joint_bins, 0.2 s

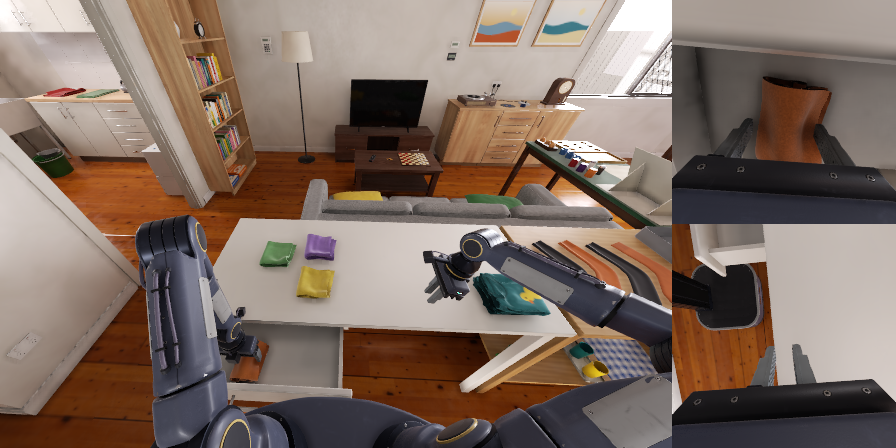R joints 62 47 77 106 -54 73 -59, 428 -256 1001, -1 24 -97, 100 1 0, 22. L joints 12 54 -25 122 -36 -3 11, 310 324 758, -1 0 -100, 0 -100 0, 80. Torso joints 574. Base. Camera 57 4 1596, 75 4 -66, 5 -100 0

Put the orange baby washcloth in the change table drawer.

128 128 128 128 128 128 128 50 124 131 125 130 131 122 130 142 128 128 128 128
